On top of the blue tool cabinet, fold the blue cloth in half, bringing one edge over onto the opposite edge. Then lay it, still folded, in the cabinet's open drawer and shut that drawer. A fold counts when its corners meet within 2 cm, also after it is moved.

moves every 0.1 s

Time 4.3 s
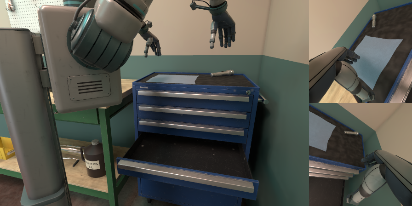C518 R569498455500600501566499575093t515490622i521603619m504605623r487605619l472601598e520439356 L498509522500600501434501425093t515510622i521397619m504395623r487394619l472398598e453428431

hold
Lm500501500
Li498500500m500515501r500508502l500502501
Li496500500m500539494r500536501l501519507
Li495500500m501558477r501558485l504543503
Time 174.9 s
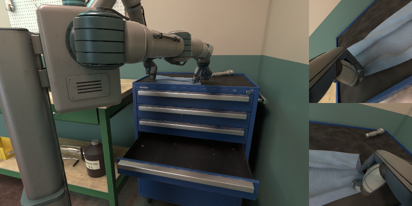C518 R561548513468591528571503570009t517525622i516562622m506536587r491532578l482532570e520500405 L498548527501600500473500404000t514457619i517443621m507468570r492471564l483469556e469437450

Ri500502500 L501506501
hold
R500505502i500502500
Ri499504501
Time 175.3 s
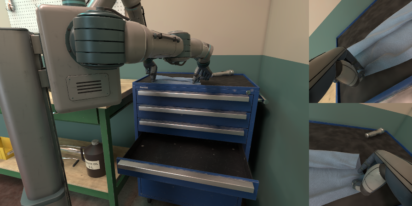C518 R561548513468591528571503570009t517525622i516562622m506536587r491532578l482532570e520500405 L498548527501600500473500404000t514457619i517443621m507468570r492471564l483469556e469437450

R500506502i499504501 L500505501
hold
R501506502i500501500
Ri500497499 L500506501
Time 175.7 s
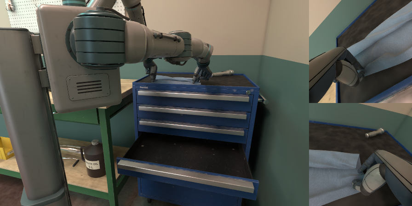C518 R561548513468591528571503570009t517525622i516562622m506536587r491532578l482532570e520500405 L498548527500600500473500404000t514457619i517443621m507468570r492471564l483469556e469437450

hold
Ri499502500
Ri499505501
hold
R500505502499499501500 L501505501
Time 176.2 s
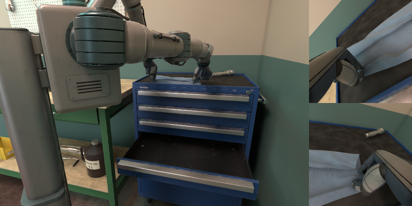C518 R561548513468591528571503570009t517525622i516561622m506536587r491532578l482532570e519500405 L498548527501600500473500404000t514457619i517443621m507468570r492471564l483469556e469437450

R500506502 L501506501499501500500
Ri500502500
hold
L501505501500500501500
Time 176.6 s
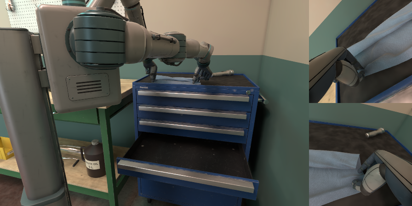C518 R561548513468590528571504571009t517525622i516562622m506536587r491532578l482532570e516500407 L498548527501600500472500404000t514457619i517443621m507468570r492471564l483469556e468437451

Ri499504501
hold
Rt499506499i500503501m500500499
Rt500519495i501491498m500499497r500499496l501500497 L500506501
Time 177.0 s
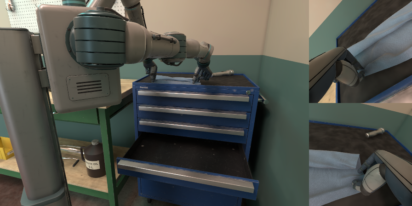C518 R561548513468590528571504571009t517525622i516562622m506536587r491532578l482532570e516500407 L498548527501600500472501404000t514457619i517443621m507468570r492471564l483469556e468437451

Rt502531489i504478492m500498496l502499496
Rt502530488i504473490m500498496r500499496
Rt502523491i504478490m501498496r500499496l502499496 L500505501
Rm501498496r500499496l501499496
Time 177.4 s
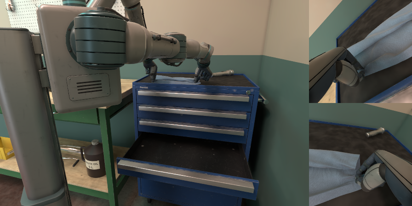C518 R561548513468591528571504571000t517541618i519554621m506534583r492530574l483531566e516501407 L498548527501600500472501404000t514457619i517443621m507468570r492471564l483469556e468437451

R500505501t502524489i503476488m501499496r500499496 L500505500
R501506501t503524489i505474488m500499496r500499496l501499496 L500505500500500500500
Rm500499496r500499496
Ri505473487m500499496r500499496l501500497
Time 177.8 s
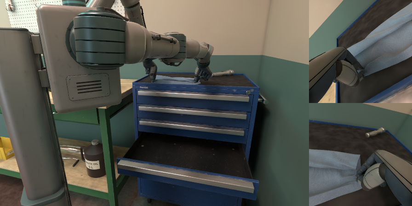C518 R561548513468590528571504571000t516543619i517555621m506534580r492529570l484530561e516500407 L498548527502600501473502404000t514456619i517443621m507468570r492471564l483469556e467436451

R501506501t503525488m500499496r500499496 L501506501
R501505501m500499496r500499496l500501498
Rm500499496r500500496
Ri505472486m500499496l500501499 L501505501
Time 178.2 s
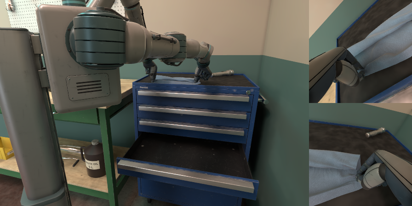C518 R561548513467590527571504571000t516544619i517555621m506534576r492528566l483530558e516500407 L498548527501600501473502404000t514456619i516443621m507468570r492471564l483469556e467436451

R502506501m501499496r500500497l500501499
Rm501499496r500500497
Rm501499496
Rm500499496
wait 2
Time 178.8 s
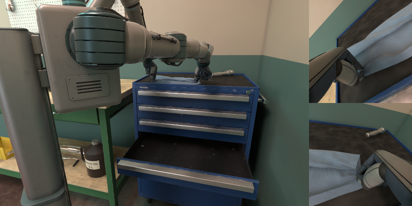C518 R561548513467590527570504571000t516544619i517556621m507532570r492528564l483531556e517500407 L498548527501600501472502404000t514456619i516443621m507468570r492471564l483469556e468436451

R501498500 L500497499
R501490499 L500489498
R500481497 L501480498
R498475495t503521489i504474488 L499476496
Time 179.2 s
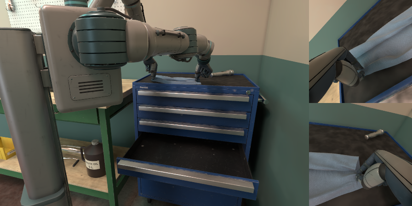C518 R561543512467591527571504571000t515545620i517556621m507532570r492528564l483531556e523497402 L498542526501600500472501404000t514456619i516443621m507468570r492471564l483469556e467435446

R498477495t502513495i503483494 L497478496
R499485498t502509496i502486495 L498485498
R500494500t501509497 L500494500
R501499501t501512496i497487495 L501499501
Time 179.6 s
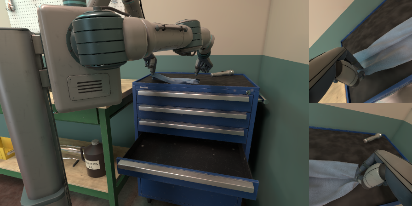C518 R561537511467591527571504571000t514544620i519553620m507532570r492528564l483531556e526492400 L498537525501600500472501404000t514456619i516443621m507468570r492471564l483469556e466434439

Rt502516494i500484493
Rt504521491i502480491
Rt504523489i501478489
Rt506526486i503475486 L500500500
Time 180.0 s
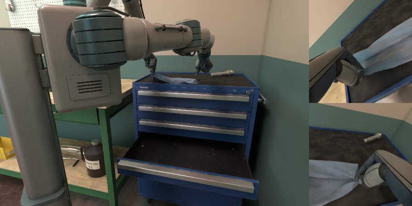C518 R561537511467591527571504571000t512544621i518551620m507533570r492528564l483531556e526492400 L498537525501600500472501404000t514456619i516443621m507468570r492471564l483469556e466434439

Rt505522489i503479490m500500501r499501499l501500501
Rt505520491i503482492m500499498r500500498l501500499
R500499500t505517492i503486493m500499498r500500497l500500498
R503496499t505509495i502493496m500499500r500499500l500500501
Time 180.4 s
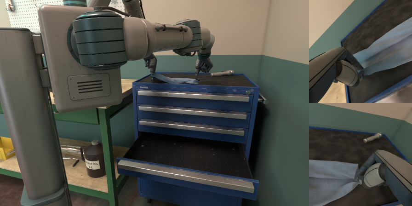C518 R561537511467591527570504571000t511544621i517552620m506533570r492528562l483531555e526492400 L498537525501600500472501404000t514456619i516443621m507468570r492471564l483469556e466434439

R507491498t503491500i500510502m500500509r499501505l500500504
R509489497t503475501i499523503m500500511r499502514l500501515
R509489497t501472502i498525503m500502510
R505493498t500480501i498518502m500503509
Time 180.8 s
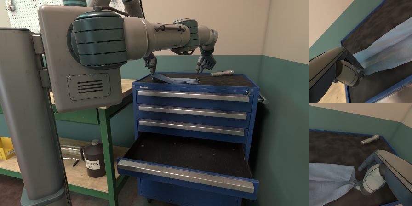C518 R564532510467590527570504571017t514522622i517574623m506534581r491530576l482531568e524492401 L498537525501600500472501404000t514456619i516443621m507468570r492471564l483469556e466434439

Rm500503505r500501503l500501505
R501500500t501498500i499501500m500502505r500501501
R501500500t501500500
hold
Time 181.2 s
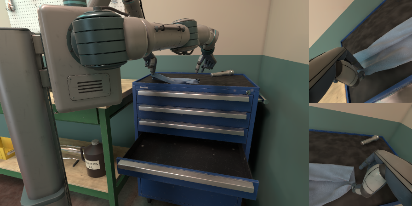C518 R565532510467591527570504571024t515518622i516577623m506536586r491531578l482532570e524491402 L498537525501600500472501404000t514456619i516443621m507468570r492471564l483469556e466434439

Rt500501500
R498502500499499500500t500504500i499495500 L500501500
R492507500498497499500i499496500 L500506500
R487511500496496499500t500504500i499495500 L500510500
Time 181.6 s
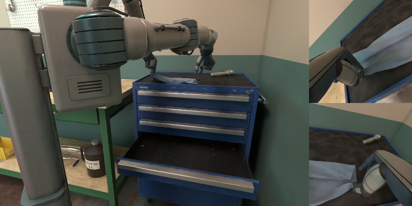C518 R562534510467591524568505573019t515521622i515573623m506536587r491531578l482532570e524492401 L498538525501600500472501404000t514456619i516443621m507468570r492471564l483469556e466434440

R488512499496496499500t500503500i500498500 L500511500
R490510499497496499500t501503499i501494499m500500499r500500499l500501500 L500509500
R495505499t500502500i500499500m499500500
Rm500500501
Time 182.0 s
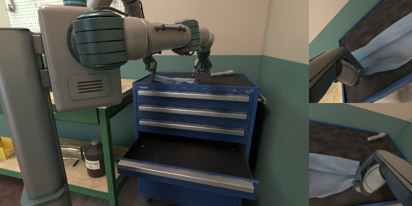C518 R559537509468593520566507575014t515524621i515570623m506536586r491531578l482532570e525492401 L498541525501600500472501404000t514456619i516443621m507468570r492471564l483469556e467435443

Rm500500501
hold
hold
R499501500499498498500
R497503500498496496500
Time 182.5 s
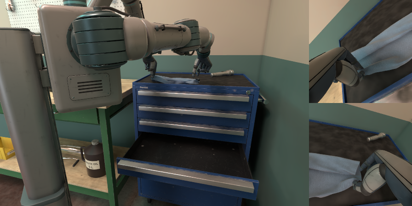C518 R559537509468593519565507576015t515524622i515571623m506536587r491531578l482533570e525492401 L498541525501600500472501404000t514456619i516443621m507468570r492471564l483469556e466435443

R496505500497494494500
R495506501496492492500
R495507501496491491500
R496507500496491491500
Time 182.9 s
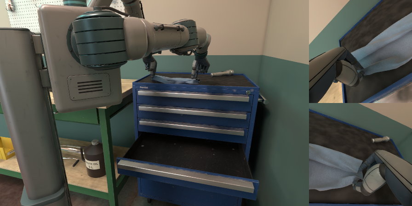C518 R557540509477597511557504582015t515524622i515571623m506536587r491531578l482533570e523492402 L498541525501600500472501404000t514456619i516443621m507468570r492471564l483469556e466435443

R497507500497493493500
R497508500498496496500
R498511500
R499511500
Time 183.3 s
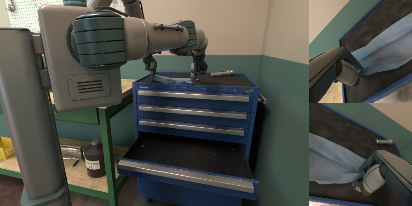C518 R556544509484598507551502586015t515524622i515571623m506536587r491531578l482533570e523493402 L498541525501600500472501404000t514456619i516443621m507468570r492471564l483469556e466435443

R500507500
hold
R500500500
hold
hold
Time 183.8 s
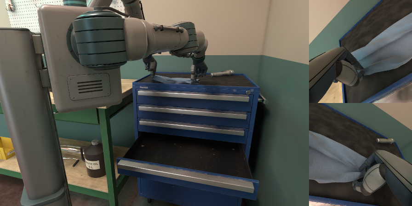C518 R556546509484598507551502586015t515524622i515571623m506536587r491531578l482533570e523494402 L498541525501600500472501404000t514456619i516443621m507468570r492471564l483469556e466435443

hold
R500501500
R500503500
R500504500
R500504500
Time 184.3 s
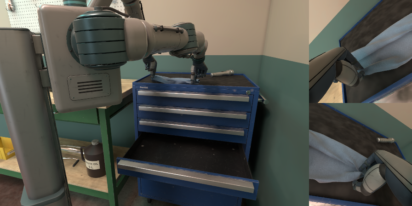C518 R556547509484598507551502586015t515524622i515571623m506536587r491531578l482533570e523494402 L498541525501600500472501404000t514456619i516443621m507468570r492471564l483469556e466435443

R500505500
R500505500
R500505500
R500506500
hold
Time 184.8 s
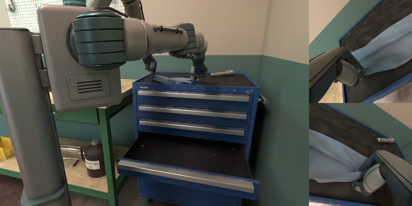C518 R556547509484598508551501586014t515524622i515570623m506536587r491531578l482533570e523495403 L498541525501600501472501404000t514456619i516443621m507468570r492471564l483469556e466435443

Ri500501499
R500505500499500500500
hold
hold
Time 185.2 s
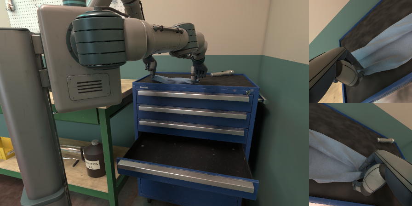C518 R557547509485598508551501586014t515524622i515571622m506536587r491531578l482533570e523495402 L498541525501600500472501404000t514456619i516443621m507468570r492471564l483469556e466435443

hold
Rt500505500i500500501
hold
Rt500505500i500499501
Rt500504500i500497500
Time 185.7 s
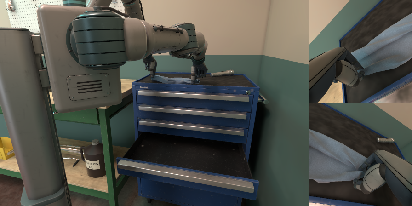C518 R557547509485598508551501586009t515529622i515570623m506536587r491531578l482533570e523495402 L498541525501600501472501404000t514456619i516443621m507468570r492471564l483469556e466435443

R500505499500499500500t500504500i500495499
Rt500504500i500493499
R499505499t500504500i500494499
Rt500504500i500498500
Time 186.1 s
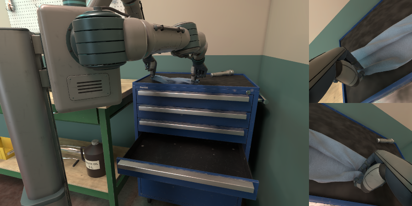C518 R556547509485598509551500586003t515532622i515565622m506536587r491531578l482533570e524494401 L498541525501600501472501404000t514456619i516443621m507468570r492471564l483469556e466435443

R500505500t500504500
Rt500504500
Rt500504500i500498500
Rt500505500i501497500
Rt500506499i501496499
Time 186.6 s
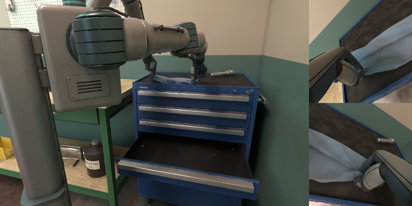C518 R556547509485598508551501586001t515534623i516564622m506536587r491531578l482533570e524494402 L498541524501600501472501404000t514456619i516443621m507468570r492471564l483469556e466435443

Ri501495499
Rt500506499
R500505500i499503501
R500505500
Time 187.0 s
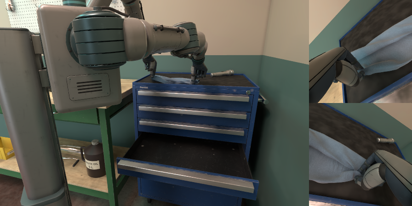C518 R556547508485598508551501586000t515539622i516561622m506536587r491531578l482533570e524494401 L498541525501600501472501404000t514456619i516443621m507468570r492471564l483469556e467435443

Rt499504500i499503501
Ri500497500
Rt500505500
Rt500500499i501496499
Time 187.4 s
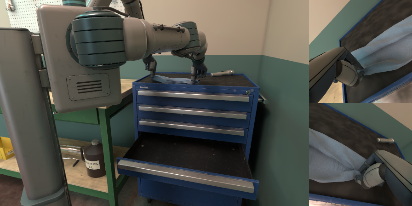C518 R556547508485598508551501586000t516540623i516560622m506537588r491531578l482533570e525494401 L498541524501600501472501404000t514456619i516443621m507468570r492471564l483469556e466435443

Ri501495499
R500506500
R500505500t499500500i500499500
Rt499498500i500497499
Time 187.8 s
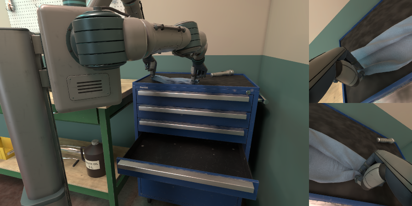C518 R556548508485598508551501586000t516539621i517557621m506536587r491531578l482533570e525494401 L498541525501600501472501404000t514456619i516443621m507468570r492471564l483469556e466435443

Ri500496499
hold
Rt499498501i500498500
R500505500t499498501i500496499
Ri501496499
R500505500499500500500
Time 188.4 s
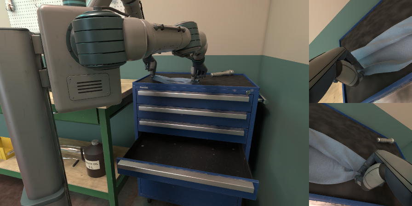C518 R556548508485598508551501586000t516539621i517554620m506536587r491531578l482533570e525494401 L498541525501600501472501404000t514456619i516443621m507468570r492471564l483469556e466435443

Ri501496499
hold
R500506500t499499501i500499500
Rt500509497i501488496m500499498r500499498l501499499
R500505500t502520491i504478490m500498496r500499496l501499496
Rt503526486i506471485l502499496
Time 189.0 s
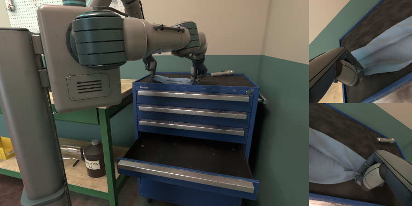C518 R556548508485599508551501586000t516539621i517554620m506535585r492531576l482532568e525494401 L498541525501600501472501404000t514456619i516443621m507468570r492471564l483469556e467435443

Rm500498496r500499496l502499496
Rm500498496r500499496l502500496
Rm500498496r500499496l501499496
Rm500498496r500499496l501499496
Rt503526487m501499496r500499496l500499496
